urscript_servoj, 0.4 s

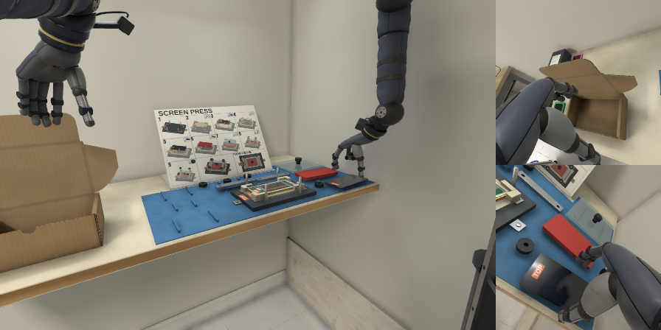R joints -20 81 -73 91 -54 -47 171, 130 -558 51, 1 -1 -100, 85 -53 2, 84, tips 15 -3 125, 24 96 126, 7 96 125, -10 40 66, -22 39 60. L joints 42 12 -52 89 11 -83 50, 595 30 267, 0 0 -100, -100 0 0, 96, tips 15 12 123, 21 -106 124, 4 -106 125, -13 -107 122, -28 -104 102. Torso joints 945. Camera 82 308 301, 43 -86 -27, -90 -44 -3
servoj([-0.3538, 1.4065, -1.2806, 1.5883, -0.9468, -0.8129, 2.9784]) # right
rq_move(31) # right
set_thumb([0.015, -0.003, 0.125]) # right
set_index([0.024, 0.096, 0.126]) # right
set_middle([0.007, 0.096, 0.125]) # right
set_ring([-0.010, 0.040, 0.066]) # right
set_little([-0.022, 0.039, 0.060]) # right
servoj([0.7349, 0.2084, -0.9023, 1.5554, 0.1999, -1.4499, 0.8794]) # left
rq_move(0) # left
set_thumb([0.015, 0.012, 0.123]) # left
set_index([0.021, -0.106, 0.124]) # left
set_middle([0.004, -0.106, 0.125]) # left
set_ring([-0.013, -0.107, 0.122]) # left
set_little([-0.028, -0.104, 0.102]) # left
set_torso([0.945])

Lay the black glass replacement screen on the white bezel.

servoj([-0.2733, 1.3113, -1.3439, 1.4706, -0.9640, -0.7882, 2.9914]) # right
set_middle([0.007, 0.097, 0.125]) # right
set_little([-0.021, 0.039, 0.060]) # right
servoj([0.7355, 0.2090, -0.9016, 1.5586, 0.2006, -1.4527, 0.8793]) # left
set_torso([0.944])
